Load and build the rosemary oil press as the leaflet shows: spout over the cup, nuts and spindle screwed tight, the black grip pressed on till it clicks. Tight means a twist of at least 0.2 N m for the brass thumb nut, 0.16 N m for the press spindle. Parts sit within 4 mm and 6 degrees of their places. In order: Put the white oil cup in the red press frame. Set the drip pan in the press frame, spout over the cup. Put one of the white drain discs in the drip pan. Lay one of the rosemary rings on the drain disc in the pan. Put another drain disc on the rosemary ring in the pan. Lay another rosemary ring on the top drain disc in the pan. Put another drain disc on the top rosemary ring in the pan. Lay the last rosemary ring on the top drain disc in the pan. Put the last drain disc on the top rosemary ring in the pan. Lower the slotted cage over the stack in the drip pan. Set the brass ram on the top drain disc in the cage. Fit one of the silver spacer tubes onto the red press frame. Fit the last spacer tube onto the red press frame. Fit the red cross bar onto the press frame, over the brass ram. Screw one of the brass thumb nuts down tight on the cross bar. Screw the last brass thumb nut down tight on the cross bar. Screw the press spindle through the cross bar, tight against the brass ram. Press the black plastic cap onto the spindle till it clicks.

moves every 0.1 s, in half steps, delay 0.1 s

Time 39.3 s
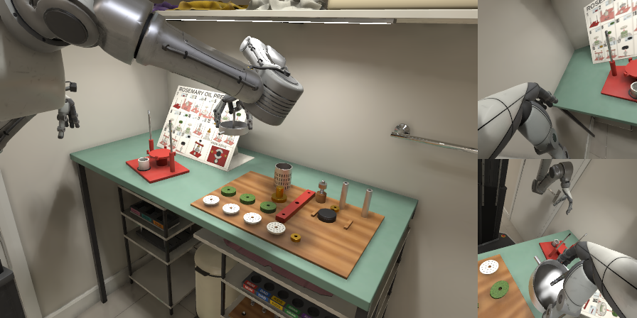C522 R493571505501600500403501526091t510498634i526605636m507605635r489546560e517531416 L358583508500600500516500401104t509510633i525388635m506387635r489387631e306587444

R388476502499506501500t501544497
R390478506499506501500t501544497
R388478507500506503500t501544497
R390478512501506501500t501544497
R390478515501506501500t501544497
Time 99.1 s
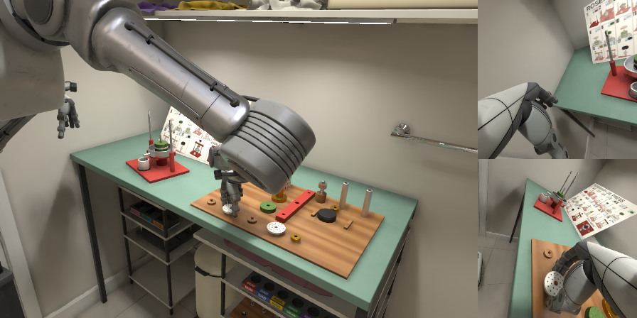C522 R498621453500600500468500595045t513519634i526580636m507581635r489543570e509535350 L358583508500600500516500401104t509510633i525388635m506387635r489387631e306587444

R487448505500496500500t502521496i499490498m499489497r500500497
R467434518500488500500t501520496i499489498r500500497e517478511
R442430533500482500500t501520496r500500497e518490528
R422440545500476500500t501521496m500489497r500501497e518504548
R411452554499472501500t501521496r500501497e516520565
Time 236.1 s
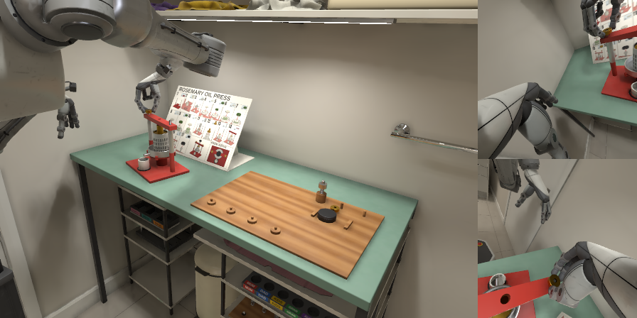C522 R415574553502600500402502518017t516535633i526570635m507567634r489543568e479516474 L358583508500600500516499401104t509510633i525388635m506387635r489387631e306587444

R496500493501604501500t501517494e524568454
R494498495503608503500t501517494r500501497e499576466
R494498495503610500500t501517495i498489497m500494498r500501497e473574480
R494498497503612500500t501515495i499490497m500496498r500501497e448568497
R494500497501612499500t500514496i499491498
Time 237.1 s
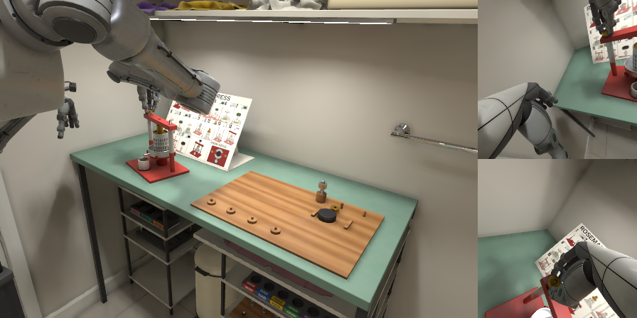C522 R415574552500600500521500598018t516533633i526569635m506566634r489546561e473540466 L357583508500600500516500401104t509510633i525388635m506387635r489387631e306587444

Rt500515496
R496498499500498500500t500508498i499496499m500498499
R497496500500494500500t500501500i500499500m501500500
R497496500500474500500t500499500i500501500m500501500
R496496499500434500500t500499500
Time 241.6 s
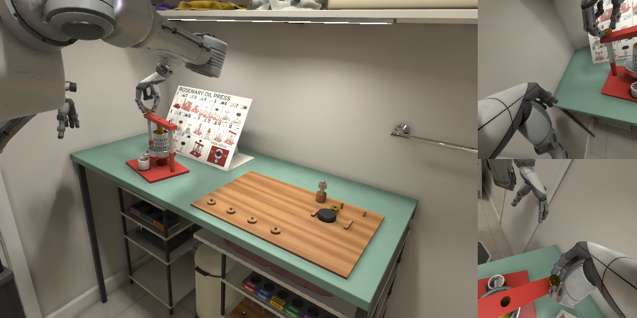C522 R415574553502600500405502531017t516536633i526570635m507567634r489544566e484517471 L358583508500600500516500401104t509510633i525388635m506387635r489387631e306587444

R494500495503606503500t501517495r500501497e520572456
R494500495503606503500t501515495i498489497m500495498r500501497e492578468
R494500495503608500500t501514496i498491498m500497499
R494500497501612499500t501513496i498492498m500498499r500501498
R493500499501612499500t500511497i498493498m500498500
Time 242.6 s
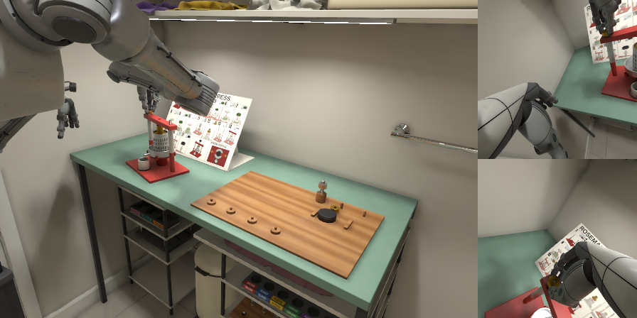C522 R415573552500600500521500598018t516533634i526569635m507567634r489546560e472540465 L357583508500600500516500401104t509510633i525388635m506387635r489387631e306587444

Rt501512497
Rt501512497i499492498m500497499
Rt501512497
Rt501512497
R500498497t501512497
Rt501512497
Rt501512497
Rt501512497
Rt500508498i499495499m500498500
R497500500500496500500t500502500i500499500m500499500
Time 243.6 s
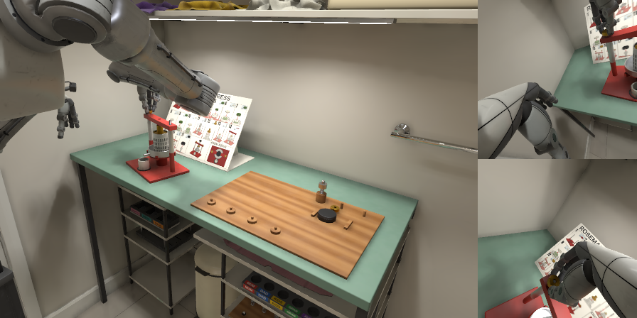C522 R415573552500600500521500598018t516534634i526570636m507567634r489546560e472540465 L357583508500600500516500401104t509510633i525388635m506387635r489387631e306587444

R496498502500480500500t500499500i500501500m500501500
R497498500500440500500
R499496499500406500500t500500499i500501500m500501500
R503494497499392501500t500500499i500502500m500501500
R504492498500390503500t500499500i500502500m500502500
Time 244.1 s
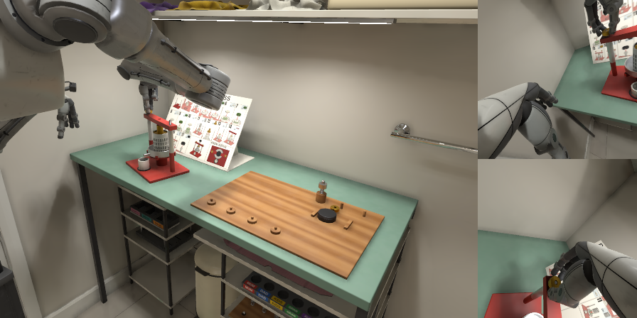C522 R415573552502600499472501596022t515531634i526571636m507569635r489546560e480536464 L357583508500600500516500401104t509510633i525388635m506387635r489387631e306587444

R504494498500392503500t500499500m500502499
R503494500500394503500
R503494500500396503500r500499502
R500496500499396504500m500499500
R499498499497392503500m500500501r500499505
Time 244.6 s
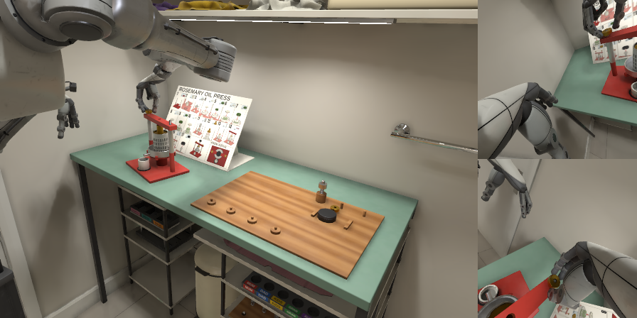C522 R416573552501600501402501520025t515530634i526573636m507571634r489545562e480517473 L357583508500600500516500401104t509510633i525388635m506387635r489387631e306587444

R496498496499396501500t500501500i500497499m500501501r500498510
R494498495499436501500t500503500i500498500m500498501
R497498494497488500500t500505499i499497499m500499500r500499505
R503498494499546499500t501513497i499494499m500495499r500500498
R505500494500590497500t502521493i499491497m500493496
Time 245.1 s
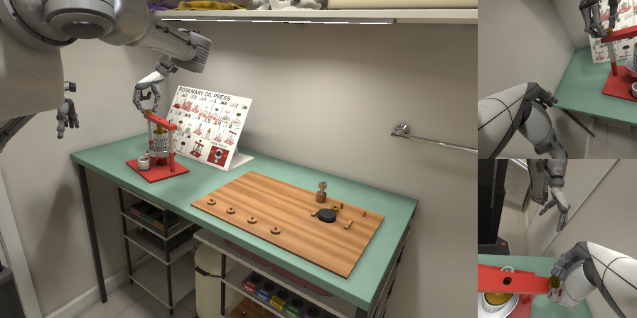C522 R415574553501600500401501487022t515531634i525570635m507569635r489543570e471515478 L357583508500600500516499401104t509510633i525388635m506387635r489387631e306587444

R505500494500606500500t502522493i499490498m500492497r500500497e595518443
R500500494501606501500t501519494i498488497m500492497r500500497e571530446
R497500494501606501500t501518494i498487496r500500497e542556449
R496500496503606503500t501516495m500493498r500500497
R496500496503608503500t501515495i498491497m500495498r500501497
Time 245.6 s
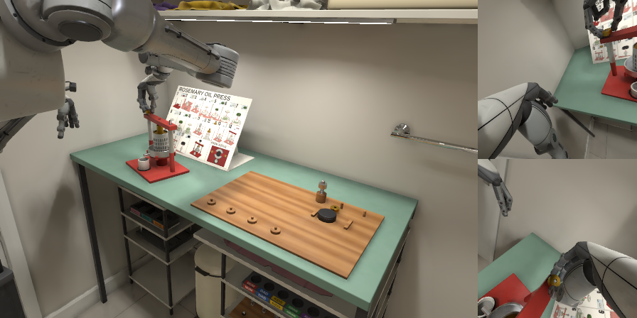C522 R415574552501600499433501575017t516534634i526569635m507567634r489543565e486525465 L357583508500600500516500401104t509510633i525388635m506387635r489387631e306587444

R496500496503610500500t501513496i498493498m500497499r500501497
R494500497501612499500t500512497r500501497
R496498499501608499500t500510497i499494498m500498499
R496498499501572499500t500504499i500497500m500499500r500500501
R496498499503524497500t500501500i500501500m500501500
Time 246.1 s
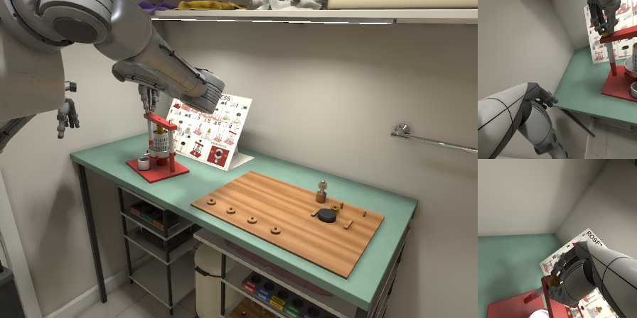C522 R415574552499600499514501599018t516533634i526569635m507567634r489545562e476539465 L357583508500600500516500401104t509510633i525388635m506387635r489387631e306587444

R499496499500466497500t500500499
R500494497499418499500i500502500m500501500
R503494497500394500500t500500499i500502500
R503492497501390501500m500500499
R504492498500390503500
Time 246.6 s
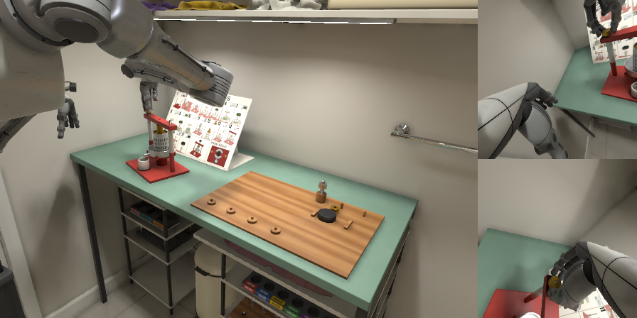C522 R415573552502600499460501592023t515531633i526571635m507569635r489545563e482534464 L357583508500600500516500401104t509510633i525388635m506387635r489387631e306587444

R503494500500394503500
R503496500500394503500i500499500
R500496500500394503500
R499496499497392503500
R497498497499390501500t499497501i499500500m500503501r500499503
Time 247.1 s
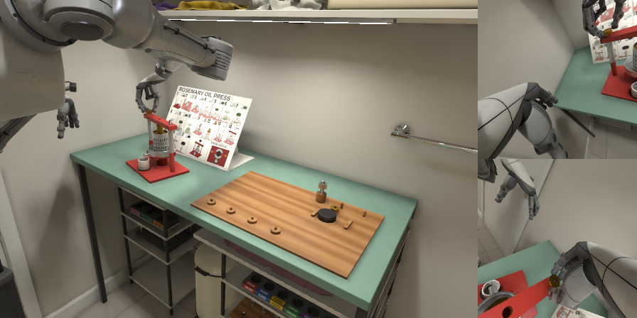C522 R415573552501600501400501508023t516532633i526572635m507570634r489545563e477516475 L357583508500600500516500401104t509510633i525388635m506387635r489387631e306587444

R497498494499418501500t500500501r500499508
R497500494497466500500i499499500m500501501
R501500493497524500500t501509498i500495499m500496499r500500503
R503500494499576499500t501517495i499491498m500491498r500500497
R505500494500602500500t502522493i499490497m500490497r500500497
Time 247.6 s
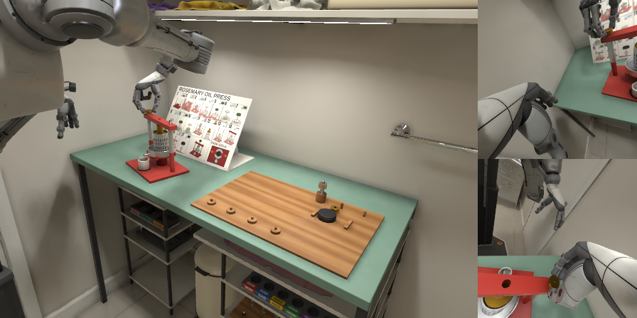C522 R415574553501600500400501498020t516533634i526569635m507569634r489543569e474516477 L357583508500600500516499401104t509510633i525388635m506387635r489387631e306587444

R503498494500608500500t501519494i498490497r500500497
R498500493501606501500t501519494i498488496m499492497r500500497e554544449
R494500495501606501500t501518494i498487496e526566453
R496498496501606501500t501518494r500501497e498576465
R496498496503608500500t501517494i498489497m500494498r500501497
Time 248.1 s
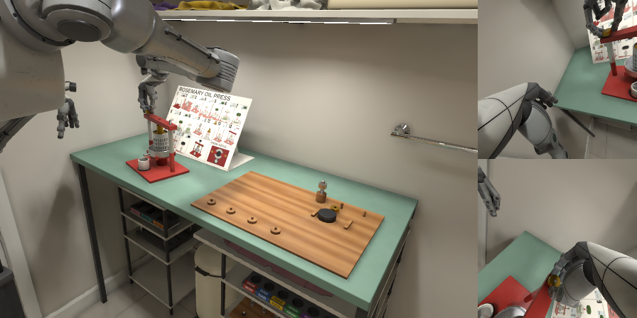C522 R415574552501600499435502576017t516534634i526569635m506567634r489543565e486524466 L357583508500600500516500401104t509510633i525388635m506387635r489387631e306587444

R494498497504612498500t501516495i498490498m501495499r500501497
R496498499503612497500t501515496i498491498m501496499r500501497
R496498499501592499500t500514496m500497499
R496498499501548499500t500512497i499493498m500498499r500501499
Rt500510497i499495498m500499499r500502499
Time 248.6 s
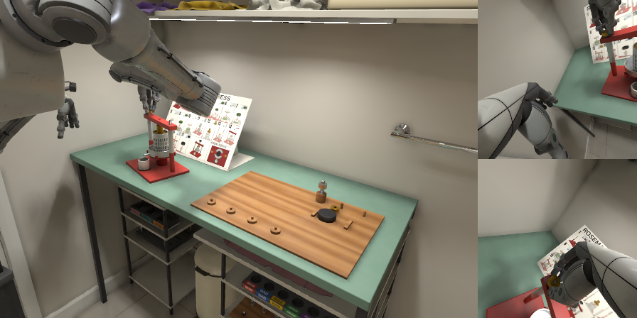C522 R415574552499600500521500598018t516533634i525568635m506567634r489545561e472541465 L357583508500600500516500401104t509510633i525388635m506387635r489387631e307587444

R499498499501502499500t500508498i499496499m501500500
Rt500507498i499497499
Rt500508498i499496499
Rt500504499i500498499
R499498499500496500500t500501500i500499500
R499496499500472500500t500499500i500501500m500501500
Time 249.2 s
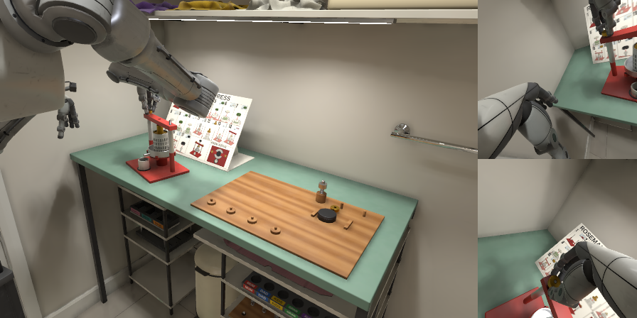C522 R415574552500600500521500598019t516532634i526569635m507567635r489547560e472541465 L357583508500600500516500401104t509510633i525388635m506387635r489387631e307587444

R499496499500432500500e552466491
R500494497500402500500t500499500i500501500m500501500
R503492497500390500500i500502500m500501500
R504492498500390503500
R504494498499392504500m500501499
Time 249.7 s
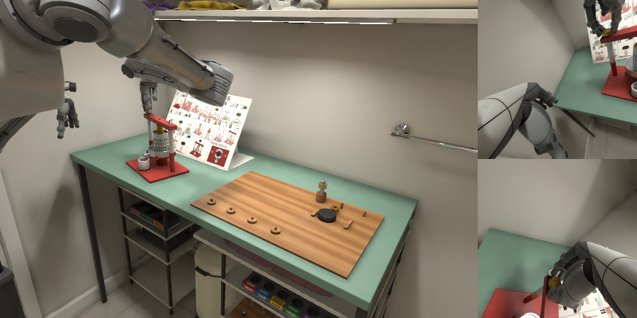C522 R415573552502600500449501586023t515530634i526570635m507570635r489547560e485527465 L357583508500600500516500401104t509510633i525388635m506387635r489387631e306587444

R503496500499396504500
R501496499500396503500
R499496499499394501500
R497498497499392501500t500499500r500499502
R497498497499402501500t500503500i500499500m500500501r500496511
